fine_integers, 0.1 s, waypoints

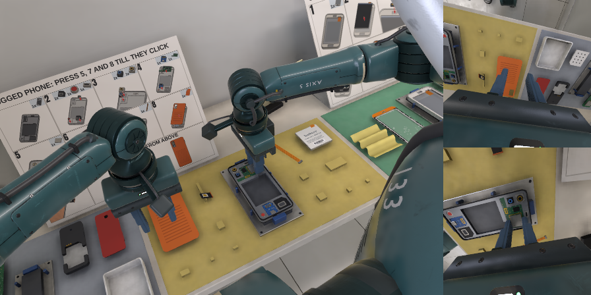R 479 -21 860, 2 -4 -100, 100 -6 3, 22. L 410 223 932, 0 0 -100, 9 100 0, 39. Base. Camera 39 223 1422, 66 -26 -70, -47 -87 -13
47937,-2086,85987,22595,21165,-167,2161,40999,22288,93194,1478,31359,46,3859,0,0,0

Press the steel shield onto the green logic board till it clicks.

47845,-1949,85928,22683,21069,-194,2039,41070,22204,93170,1413,31379,65,3859,39,45,0
